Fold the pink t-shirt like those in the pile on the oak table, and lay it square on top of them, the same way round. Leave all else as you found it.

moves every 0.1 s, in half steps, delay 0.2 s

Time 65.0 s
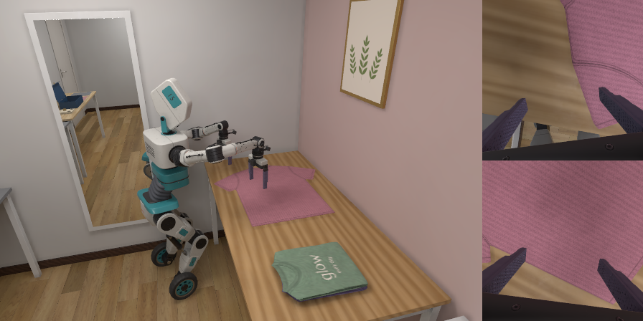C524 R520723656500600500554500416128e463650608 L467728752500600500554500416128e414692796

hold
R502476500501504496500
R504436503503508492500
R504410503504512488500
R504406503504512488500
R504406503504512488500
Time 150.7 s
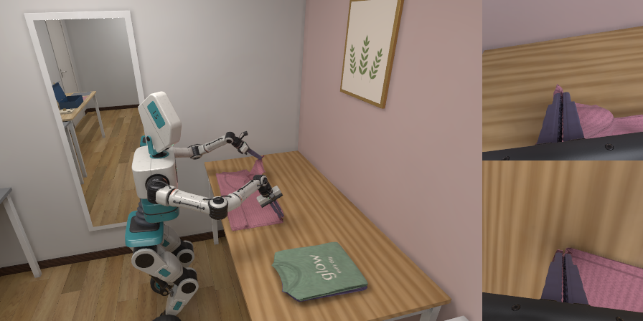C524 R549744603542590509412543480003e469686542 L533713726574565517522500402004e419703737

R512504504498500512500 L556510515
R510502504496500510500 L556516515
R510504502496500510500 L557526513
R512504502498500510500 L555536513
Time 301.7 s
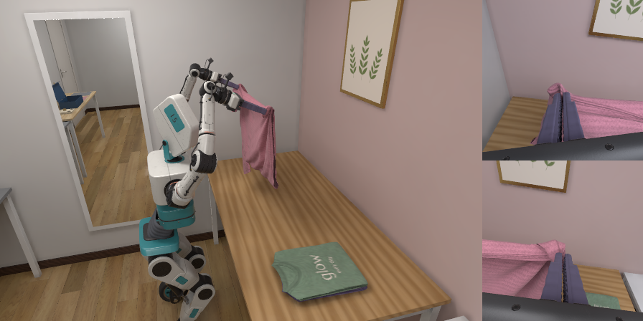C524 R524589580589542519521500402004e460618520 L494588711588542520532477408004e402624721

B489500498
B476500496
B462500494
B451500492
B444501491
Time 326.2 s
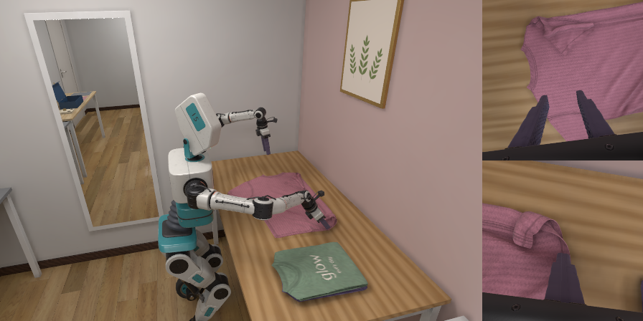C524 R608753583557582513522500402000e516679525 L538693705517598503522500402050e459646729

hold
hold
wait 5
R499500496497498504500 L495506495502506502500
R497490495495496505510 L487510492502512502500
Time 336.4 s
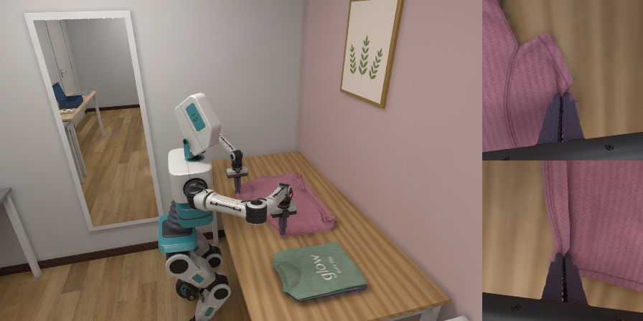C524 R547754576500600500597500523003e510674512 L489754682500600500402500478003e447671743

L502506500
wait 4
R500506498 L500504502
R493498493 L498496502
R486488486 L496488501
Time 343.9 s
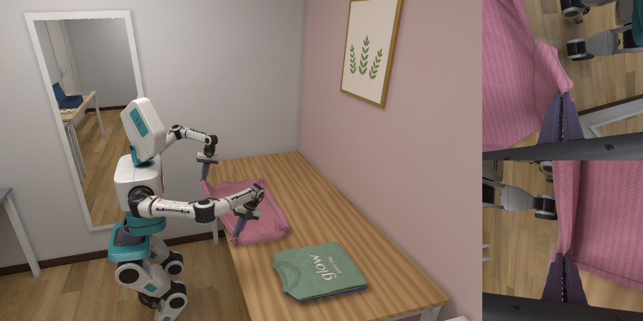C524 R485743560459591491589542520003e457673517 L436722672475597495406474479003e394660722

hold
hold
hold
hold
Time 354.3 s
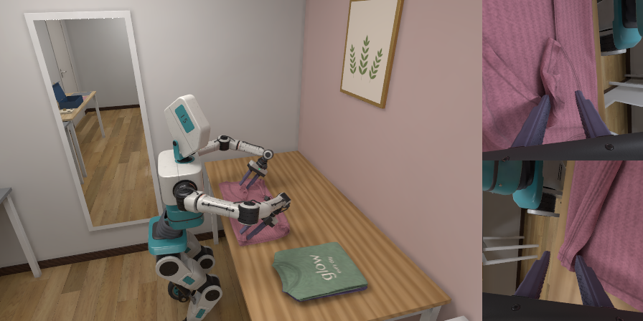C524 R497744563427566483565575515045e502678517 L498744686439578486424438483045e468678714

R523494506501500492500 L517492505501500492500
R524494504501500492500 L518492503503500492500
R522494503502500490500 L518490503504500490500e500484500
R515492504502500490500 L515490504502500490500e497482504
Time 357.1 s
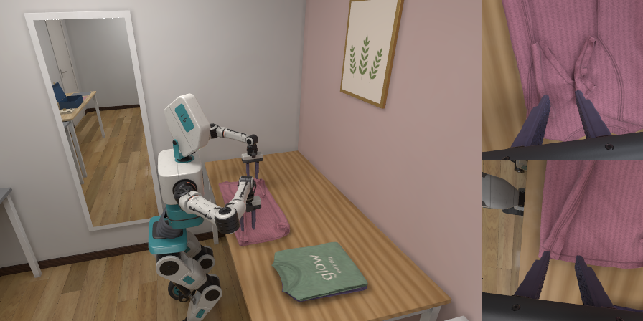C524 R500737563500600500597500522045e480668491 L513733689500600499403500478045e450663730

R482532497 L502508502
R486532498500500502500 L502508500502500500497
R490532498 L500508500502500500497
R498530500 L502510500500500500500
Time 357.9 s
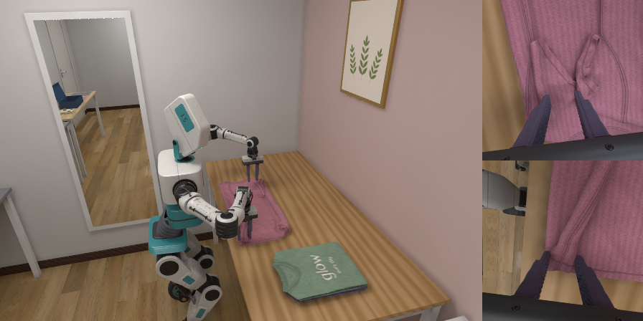C524 R497750563499600500598501522045e481673491 L514736690500600500403500478042e450664730

R528502504 L502512502
R532500505 L502512502
R538500506e516490517 L502512500
R541500507 L502512500500500500497
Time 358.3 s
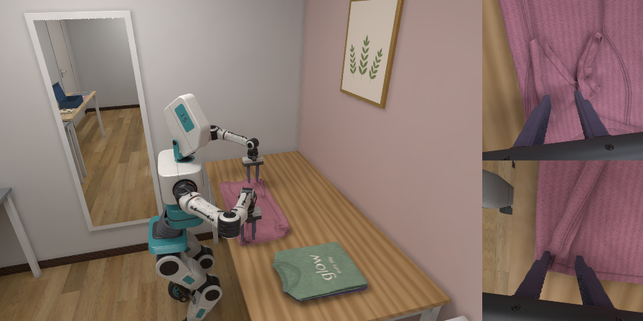C524 R503752564499600500598501522045e483673493 L514739690500600500403500478042e451666730

R545498507 L502512502
R545500507 L502512502
R547500510 L502512502e500500500
R545500511 L502512502e502498498
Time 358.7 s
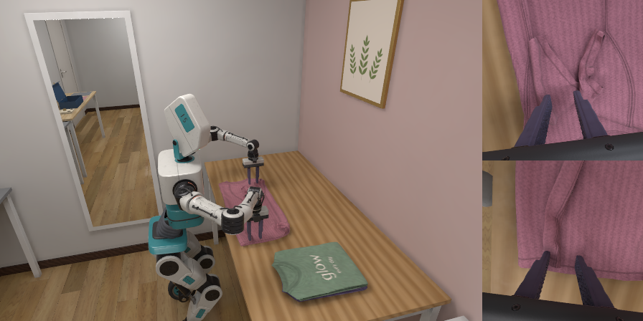C524 R512751565499600500597501522045e487672496 L514742691500600500402500478039e451667730

R543500513 L502512502
R538500514 L502512500
R534498516 L502512502
R532492515 L500510502500500500497
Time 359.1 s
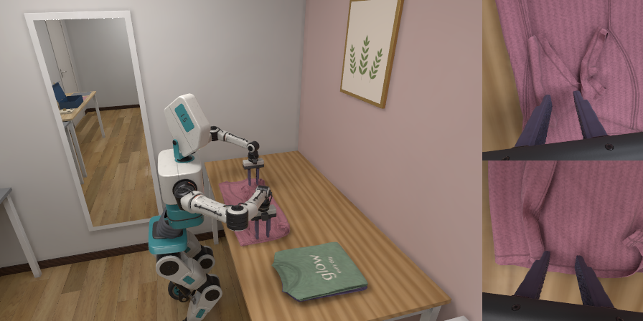C524 R522752568499600500598501522045e491671501 L515744691500600500403500478039e451667730

R530484515 L500510502500500500497
R528478517 L502510500500500500497
R526470516 L502510500500500500497
R524468514 L500508502
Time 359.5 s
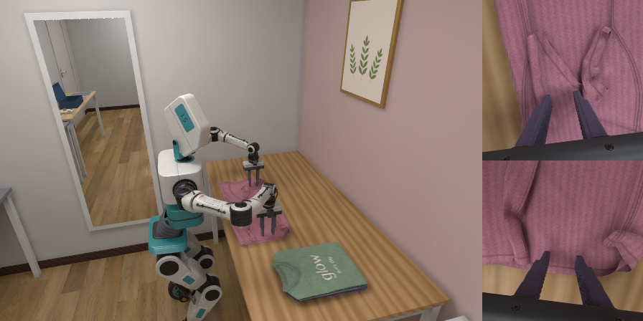C524 R528749572499600500597501522045e495670506 L515747691500600500403500478036e452668730

R522466512 L500508502
R522468512 L502508500
R520470511e507482517 L502506500
R517474511 L500506500
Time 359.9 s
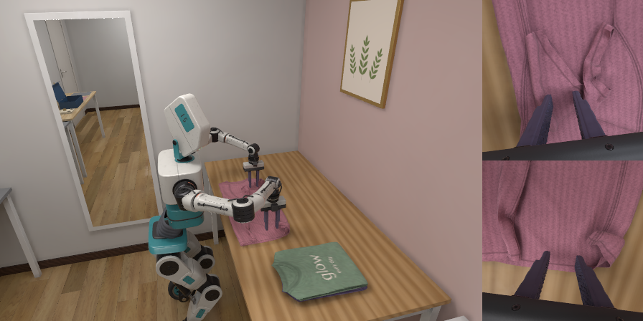C524 R533741575499600500598501522045e497668510 L515748692500600500403500478036e452669730

R509484506
hold
hold
hold
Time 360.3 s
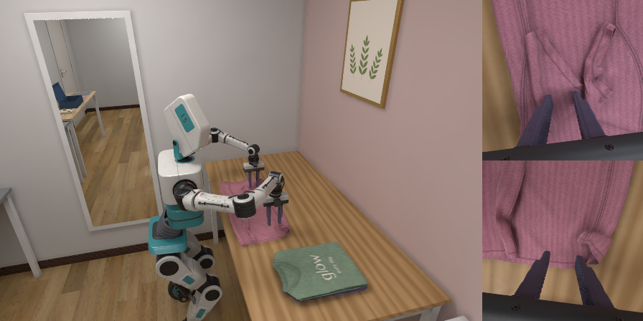C524 R536738576499600500597501522045e498666512 L515749692500600500403500478036e452670730

hold
R508502513500500500489
R516506527500502500472
R519510533
R519514533500500498460
R516518529500500498460
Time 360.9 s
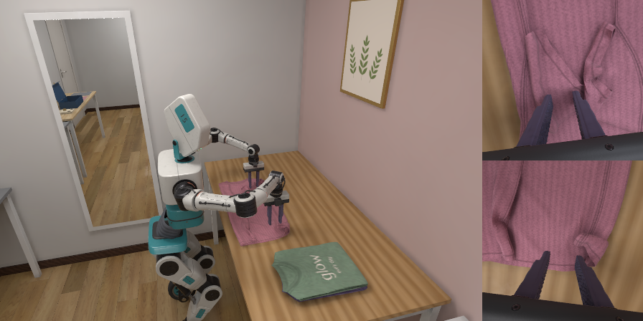C524 R538739580499600500598501521045e500666517 L515749692500600500403500478036e452670730

R512520524500500498476
R509522518
R504526511
R501526504
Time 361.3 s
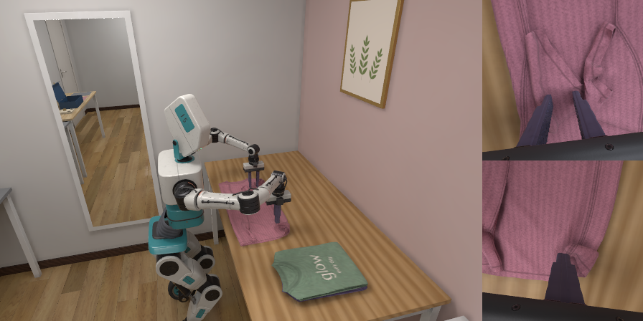C524 R541742586500600500598500522000e503668522 L515749692500600500403500478036e452670730

R502522502
R500514502
hold
hold
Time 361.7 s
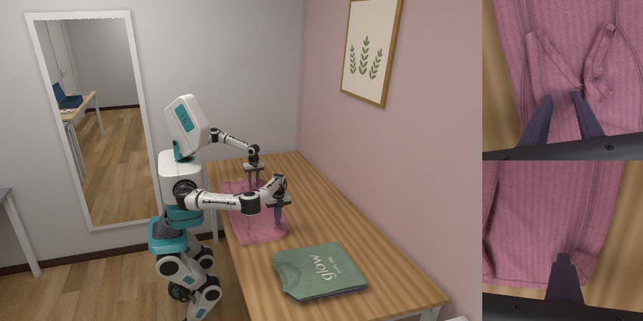C524 R541748587500600500598500522000e504670523 L515749692500600500402500478036e452670730

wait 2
R502500500
R504504501 L500502500
R504506501
R504506501 L500504500
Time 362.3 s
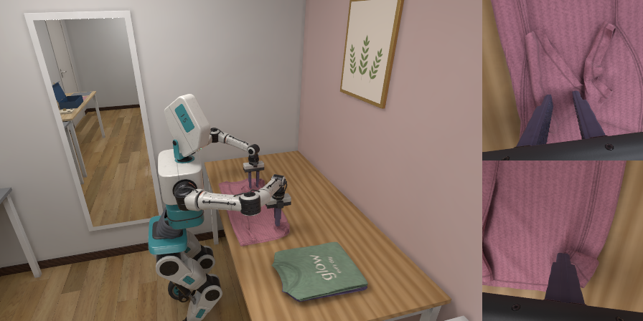C524 R541748587500600500598500522000e504670523 L515749692500600500403500478036e452670730

R502506500
R500506500
R500506500
R500506500 L500502500
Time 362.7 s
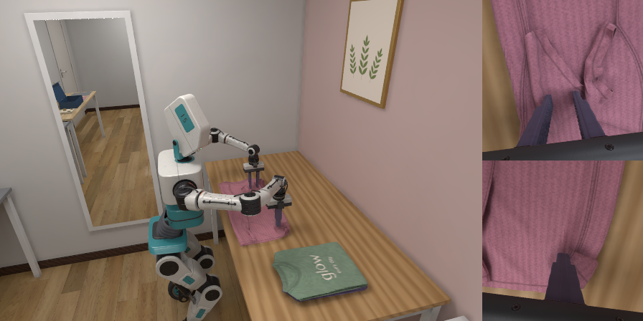C524 R542749587500600500598500522000e504671523 L515750692500600500403500478036e452670730

R500506500
L500502500
R500502500 L500502500
R500504500
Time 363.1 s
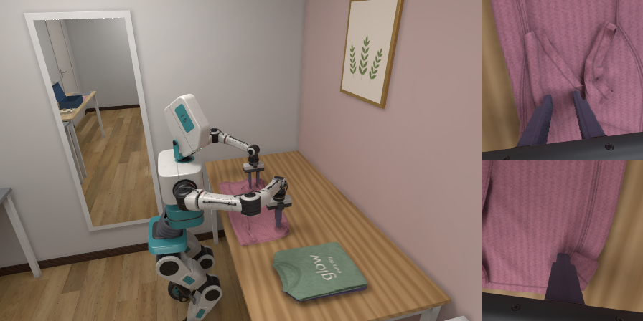C524 R542750587500600500598500522000e504672523 L515750692500600500403500478036e452670730

R500506500 L500502502
L500502500
R500504500 L500502500
R500504500 L500502500
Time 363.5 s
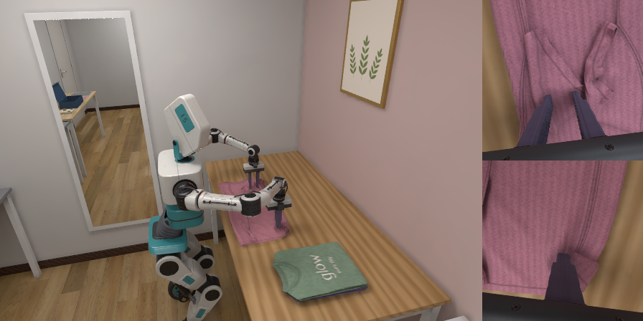C524 R542751587500600500598500522000e504672523 L515751692500600500402500478036e452670730

R498506498 L502502500500500500494
R499504494
R500502488 L504500501500502500488
R498500488
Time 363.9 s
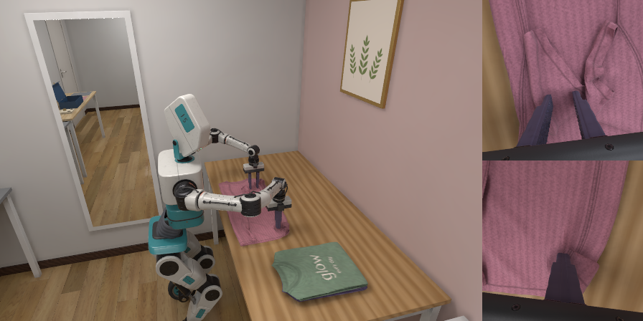C524 R542752587500600500598500522000e504673523 L515751692500600500403500478036e452671730

R498502488 L504500501500500500494
R500504488
R500506488 L504500501500500500494
R498506488
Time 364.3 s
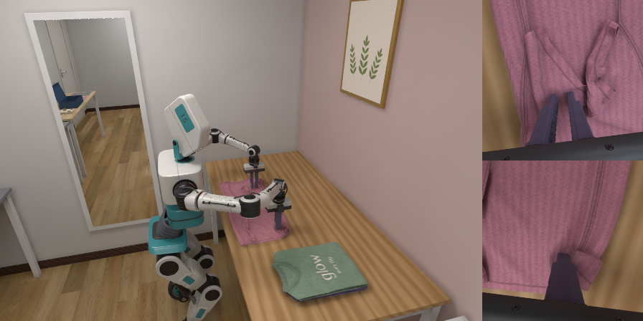C524 R542753584500600500598500522000e503673521 L516751692500600500402500478018e453671729

R498506488 L502500500500500500496
R498506488 L504500501
R498506488 L504500501500500500494
R498506488 L504500501
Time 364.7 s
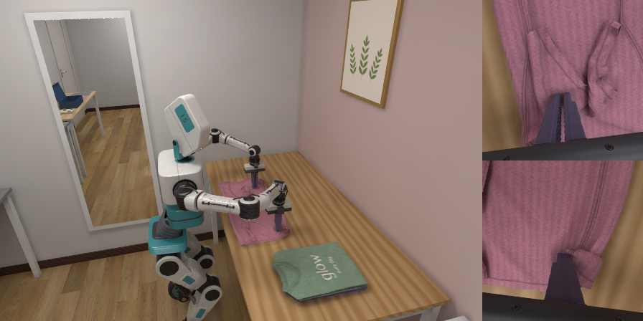C524 R541754582501600500598499522000e502673518 L517751692500600500402500478006e453671729

R500506490
R499506494 L502502500
R499506496
L500502500
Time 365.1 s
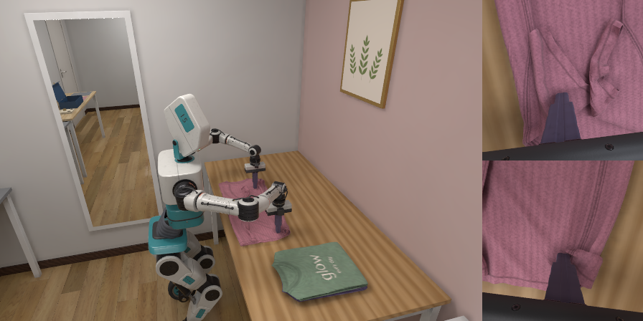C524 R541754580501600500598499522000e501673517 L517751692500600500402500478000e453671729

hold
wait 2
R499504496 L500498500502500500510
R499504494500500502500 L498496498502500500514
R497504491 L496496497
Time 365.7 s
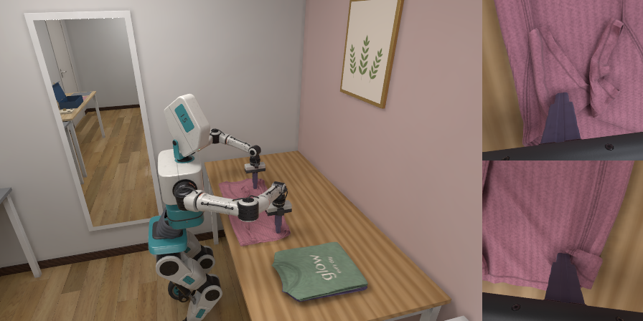C524 R541754579501600500598499522000e501673517 L517751692500600500402500478000e453671729

R497504491499500504500 L494496499500498500518
R498504489 L494496499
R496504489 L496498497500500500511
R494504485498500500500 L498498498
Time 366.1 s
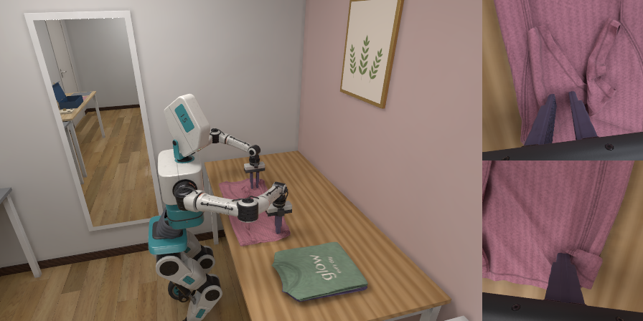C524 R541754578499600500598501522000e501674516 L516750692500600501403500478024e453671729

R495504483 L498500500500500500503
R495504483
R495504483
R493504483 L500504500
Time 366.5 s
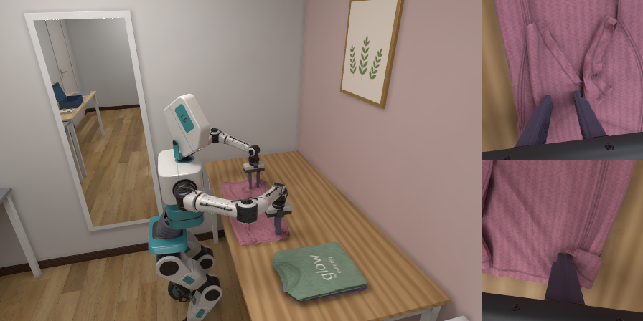C524 R540754575500600500598500522000e499674513 L516750692500600501402500478038e452670729

R493504481 L500508500
R493504481 L500508500
R493504481 L500508498
R493504483 L500508498
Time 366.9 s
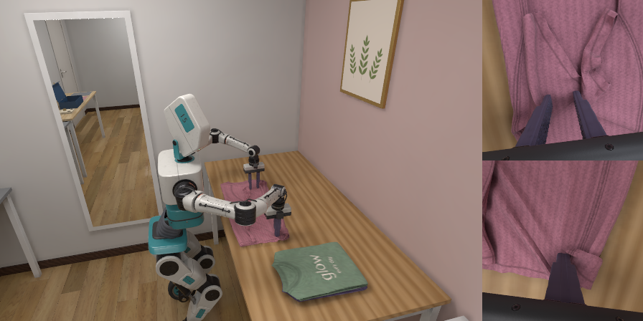C524 R539754572500600500598500522000e498674510 L516751692500600501402500478038e452671729

R494504485 L500508500
hold
hold
L500502500
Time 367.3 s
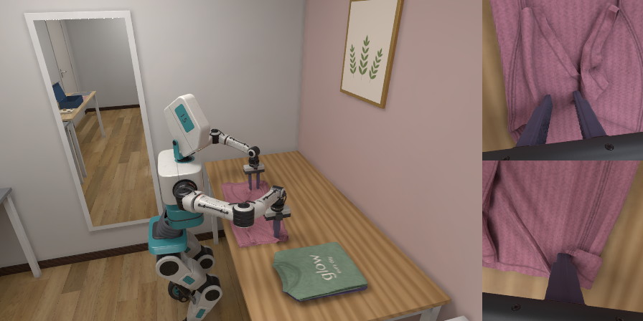C524 R538754569500600500598500522000e496674508 L516753692500600501402500478038e453672729

R498504498
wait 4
L500490500
L500480500498500500500
R501504496 L502474498
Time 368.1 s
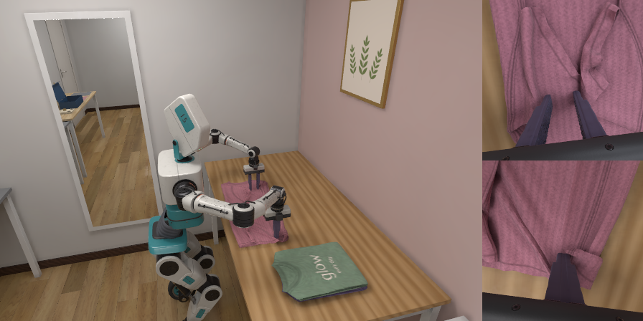C524 R538754569500600500598500522000e496674508 L516752692500600501402500478038e453671729

R502504498 L502474498
R506504499 L505480497
R510504500 L505490495
R516504503 L505498493
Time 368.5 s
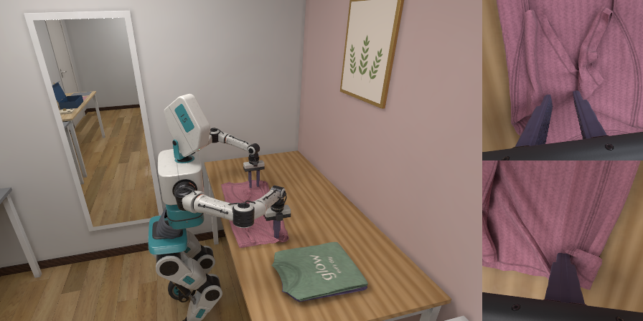C524 R538754569500600500598501522000e496674508 L516747691500600500402500478038e452670729

R518504503 L508500489
R520504503 L508502487
R521504505 L508502485
R521504505 L508500485
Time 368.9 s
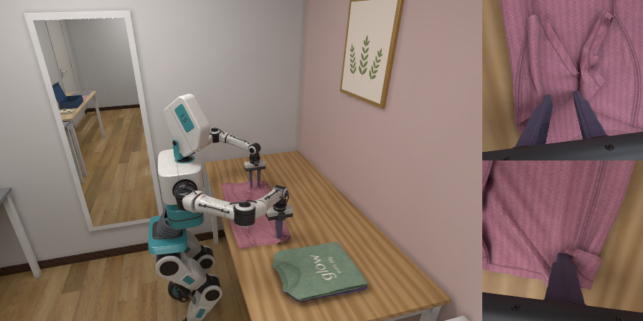C524 R542754570499600500598501522000e498674510 L517747689500600500402500478038e454670728

R517504505 L508500487
R510504502 L506500491
R504504501
R502504500
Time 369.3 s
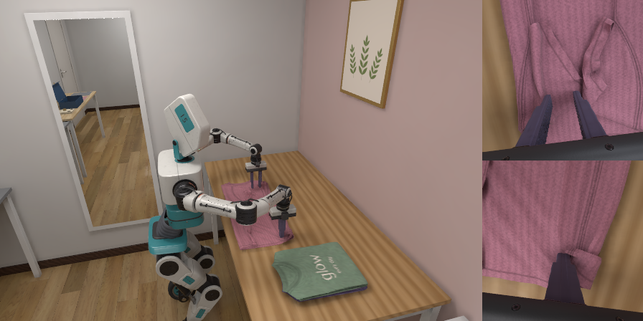C524 R545754571499600499598501522000e499675513 L519747686500600500402500478038e456670726

hold
L500502500
L502508498
L505514497e505496495
L505520495e505498495
Re500494502 L505522493e507506495
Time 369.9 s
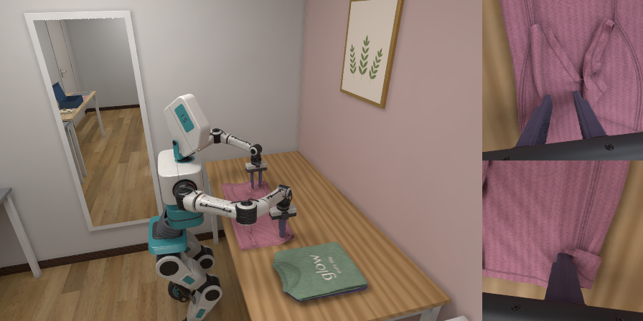C524 R545754571499600499598501522000e499675513 L519748686500600500402500478038e457670726

L503522492e507510495
L505518495e505508497
Le502504498
hold
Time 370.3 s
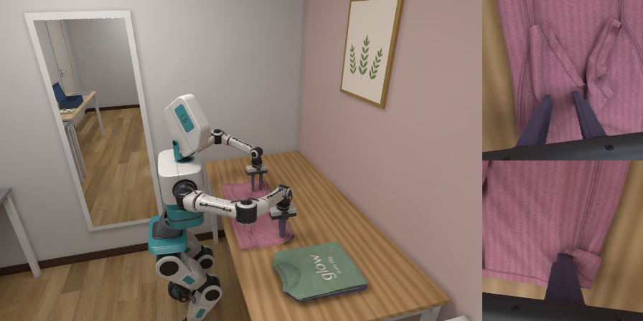C524 R545754571499600500598501522000e499674513 L520752685500600500402500478038e458671724

hold
L500502500
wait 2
L500504500
L500506500
hold
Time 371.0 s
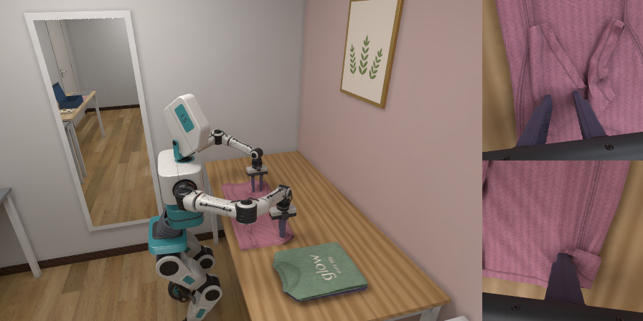C524 R545754571499600500598501522000e499674513 L520753685500600500402500478038e458671724

L500506500
hold
L500506500
hold
L500508500
L500508500500500500494
L502506500
L502506500500500500490
L502508500
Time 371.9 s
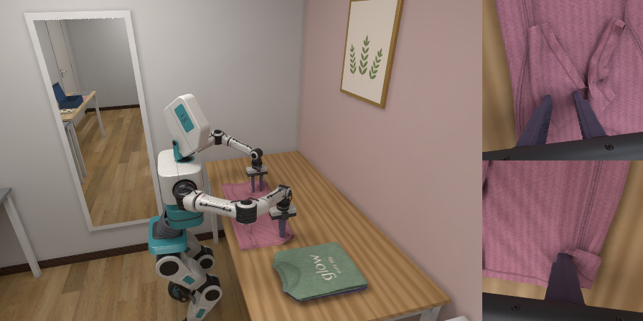C524 R545754571500600500598501522000e499674513 L520753685501600500402501478032e458672724

L502506500500500502493
L504506501
L504508501500500500494
hold
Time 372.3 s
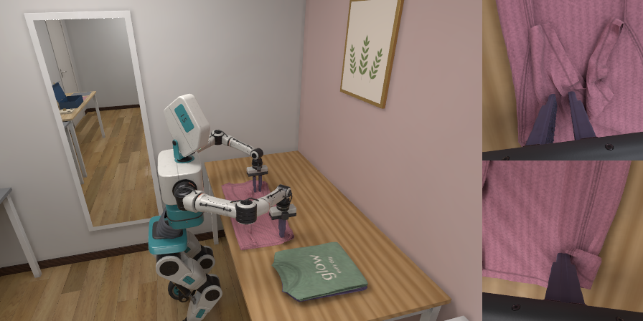C524 R545754571500600500598501522000e499674513 L521753685500600500403500478022e459672724

L502506500500500500494
L504506501
L504506501500500500497
hold
